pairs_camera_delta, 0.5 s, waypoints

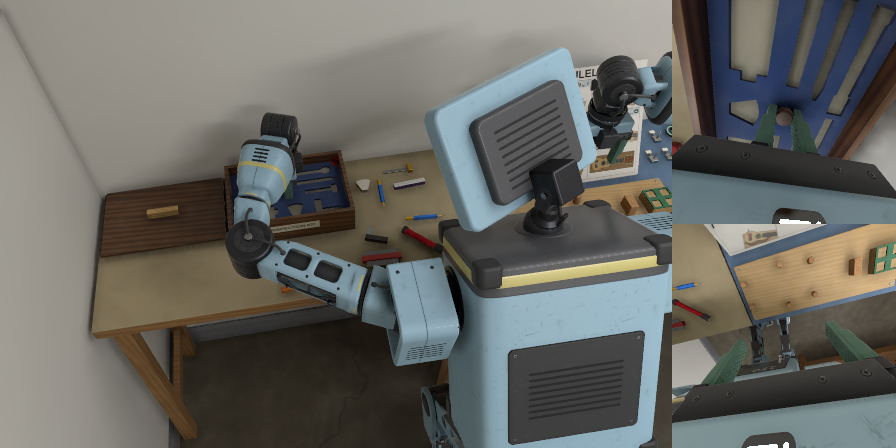R 527 -134 1246, 3 62 79, 99 -13 7, 110. L -122 -86 1497, 3 62 78, -16 -77 62, 21. Base. Camera 1183, -3 -62 -79

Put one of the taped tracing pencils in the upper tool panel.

R: position x=+0 y=+0 z=+0 | L: position x=+0 y=-1 z=-1 rotation rx=+0.1 ry=+0.0 rz=+0.0 grip=+15 | base forward=+0 left=+0 turn_left=+0.0
